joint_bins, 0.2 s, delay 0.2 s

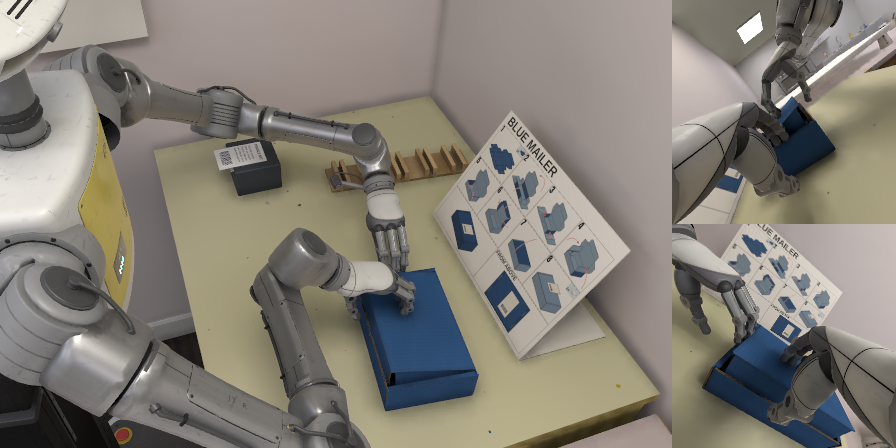R joints 49 26 -83 117 3 -95 95, 533 21 104, 17 0 -98, 98 4 17, 71, tips 12 8 134, 25 94 136, 7 96 135, -11 94 131. L joints 28 43 -31 90 113 -62 -73, 577 155 66, 2 -51 -86, -3 86 -51, 59, tips 12 -13 134, 24 -88 135, 7 -88 134, -11 -89 131. Torso joints 795. Base. Camera 328 -710 1074, 12 70 -71, 99 -16 1

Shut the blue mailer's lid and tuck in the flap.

130 128 134 126 147 129 124 170 128 128 128 128 128 128 128 127 128 128 128 128 128 130 128 131 128 129 131 109 128 128 128 128 128 128 128 128 128 128 128 128 128 128 128 128
